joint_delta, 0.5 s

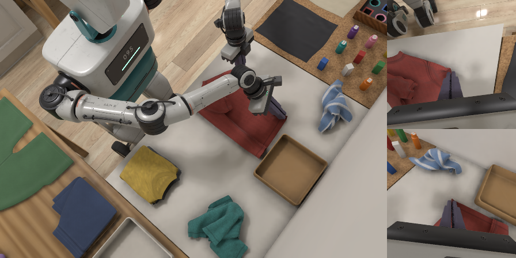R joints 94 -15 -102 49 -108 61 58, 645 151 19, 57 15 -81, 25 -97 -1, 4. L joints 99 61 -95 120 -93 84 -128, 431 248 16, 18 -2 -98, 13 99 0, 3. Torso joints 218. Base. Camera 692 -330 1065, -26 25 -93, 85 52 -10

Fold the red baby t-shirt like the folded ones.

R508503505503507513503502 L537491505514521515522497 T501 B500500500
